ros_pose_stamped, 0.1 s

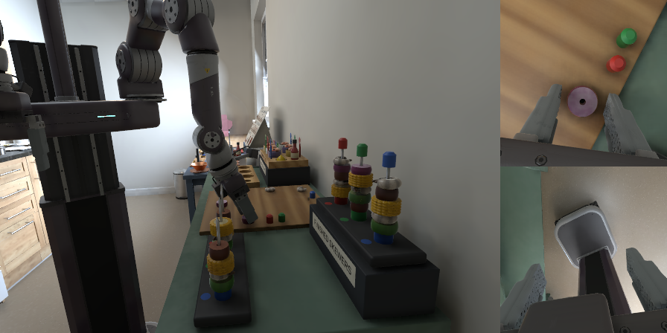R 310 -114 230, 0 0 -100, -26 -97 0, 94. L 366 338 38, 7 39 -92, 97 -23 -2, 49. Base. Camera 921 -23 317, -81 55 -23, 57 82 -4
right_pose: {position: {x: 0.3100, y: -0.1141, z: 0.2304}, orientation: {x: -0.992, y: 0.130, z: 0.000, w: 0.000}}
right_gripper: {position: 0.0940}
left_pose: {position: {x: 0.3660, y: 0.3376, z: 0.0383}, orientation: {x: -0.768, y: -0.608, z: -0.153, w: 0.133}}
left_gripper: {position: 0.0493}
base: {forward: 0.0000, left: 0.0000, turn_left: 0.000}

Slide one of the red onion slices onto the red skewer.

right_pose: {position: {x: 0.3094, y: -0.1139, z: 0.2305}, orientation: {x: -0.992, y: 0.130, z: 0.000, w: 0.000}}
left_pose: {position: {x: 0.3655, y: 0.3371, z: 0.0323}, orientation: {x: -0.768, y: -0.607, z: -0.153, w: 0.132}}
base: {forward: 0.0001, left: -0.0001, turn_left: 0.000}
